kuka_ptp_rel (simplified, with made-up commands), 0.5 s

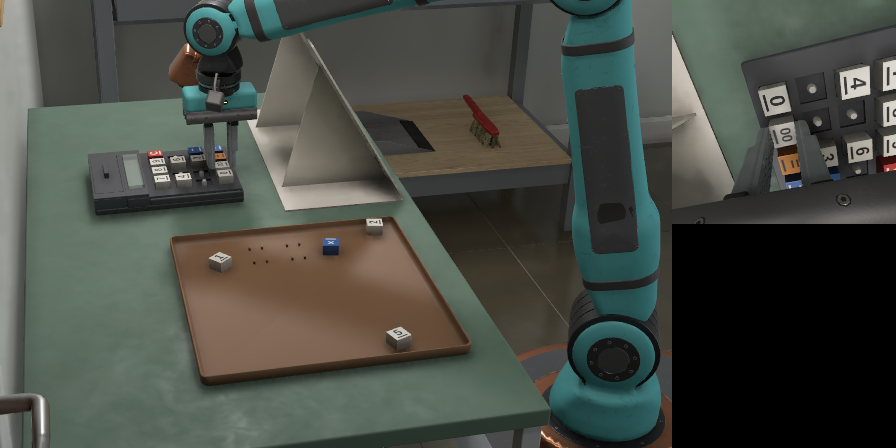R joints 25 6 102 0 71 63, 647 -272 48, 0 0 -100, 100 4 0, 22. Base. Camera 821 1364 791, -19 -86 -46, -98 21 2

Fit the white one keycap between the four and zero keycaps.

PTP_REL {A1 0.01, A2 -0.12, A3 -0.06, A4 0.04, A5 0.07, A6 -0.01}
GRIP(36.9)
